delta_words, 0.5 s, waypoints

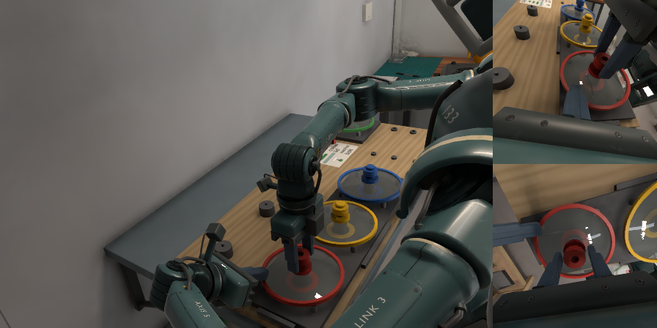R 42 535 586, 0 100 0, 60 0 80, 46. L -38 556 573, 63 52 58, 67 1 -74, 0. Base. Camera 1478, -6 48 88, 99 12 0

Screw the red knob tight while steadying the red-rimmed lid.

R left 1 down 1 ccw 64 L right 1 down 14 near 2 tipnear 2 tipleft 1 B500500500
